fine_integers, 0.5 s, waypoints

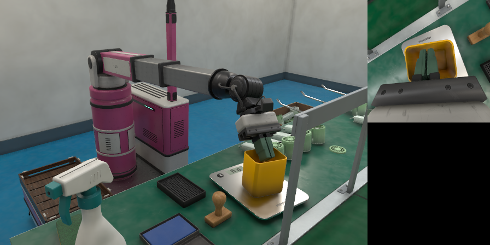R 53 1092 868, 25 64 -72, 93 -36 0, 2. Camera 630 1484 1230, -58 -72 -38, -78 63 0
5251,109244,86820,-21306,-14621,-8558,154

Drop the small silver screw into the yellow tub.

5364,109263,86697,-21316,-14620,-8549,0
